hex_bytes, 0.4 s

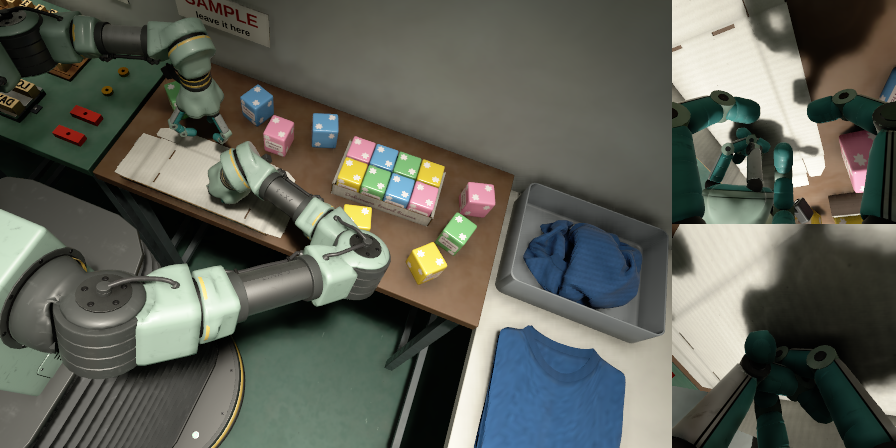R -183 915 523, -34 89 30, 11 35 -93, 37, tips 0 29 91, -18 -11 121, 16 -24 105. L -210 828 620, -1 100 -4, 15 4 99, 44, tips 0 30 132, 26 -15 132, -26 -15 132. Base. Camera 907, 8 90 44, 100 -9 0

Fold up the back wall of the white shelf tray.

8048017FF800800800D828008008108008008007FA80080072D8C68E480E87C337B05800800800800800800800800800800800800
